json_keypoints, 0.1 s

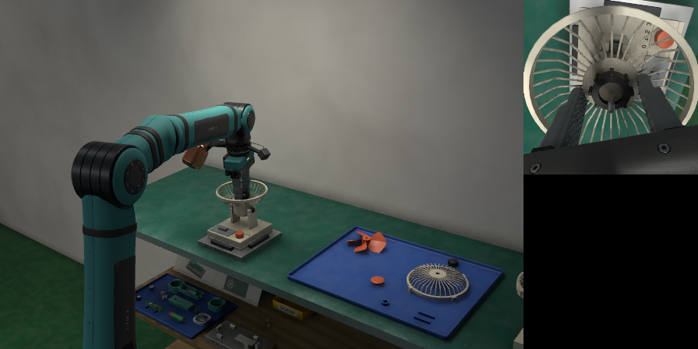R 657 311 148, 0 0 -100, -85 -52 0, 52. Camera -291 -1006 863, 57 73 -38, 78 -63 -5
{"arm": {"points": [656.4, 310.8, 267.8, 687.6, 329.3, 147.9, 626.3, 291.8, 147.6]}}

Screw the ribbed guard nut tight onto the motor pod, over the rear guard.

{"arm": {"points": [657.5, 311.8, 267.6, 685.1, 333.9, 147.4, 629.6, 288.3, 147.8]}}
